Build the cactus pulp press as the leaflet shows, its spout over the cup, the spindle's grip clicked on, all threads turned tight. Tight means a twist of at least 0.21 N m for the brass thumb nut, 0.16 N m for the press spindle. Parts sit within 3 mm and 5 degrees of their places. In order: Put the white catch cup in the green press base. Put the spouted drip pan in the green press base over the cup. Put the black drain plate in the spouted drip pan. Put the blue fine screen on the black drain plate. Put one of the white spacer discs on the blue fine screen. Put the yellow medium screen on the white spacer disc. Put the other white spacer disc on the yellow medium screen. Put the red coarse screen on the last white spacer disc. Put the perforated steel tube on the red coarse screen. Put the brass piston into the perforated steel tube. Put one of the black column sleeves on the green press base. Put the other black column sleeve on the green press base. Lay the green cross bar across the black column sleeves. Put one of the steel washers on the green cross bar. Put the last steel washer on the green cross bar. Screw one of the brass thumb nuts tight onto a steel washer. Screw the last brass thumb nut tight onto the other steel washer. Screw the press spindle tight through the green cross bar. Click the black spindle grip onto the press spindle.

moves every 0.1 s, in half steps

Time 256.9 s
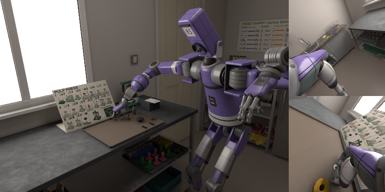C517 R447651602500600500405500470005t517532607i518560608m507544567r490540559e520564651 L591571420500600500584500555096t515512623i521394624m504394625r487393622e676552456

R502488500
R500482500t501503498m500501498r500501499
R500482502t500502499i500497499m500501500r500501500
R498482500m500500501
R498480500m500500502r500500501
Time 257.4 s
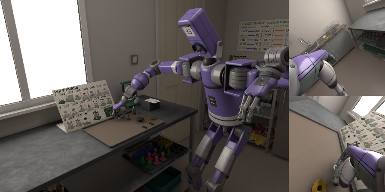C517 R447647602500600500405500470006t518532607i518560608m507544566r490542559e521563652 L591570420500600500584500555096t515512623i521394624m504394625r487393622e676553456

R500474500t500502498
R502466500
R500454500
R500452500
R500462500
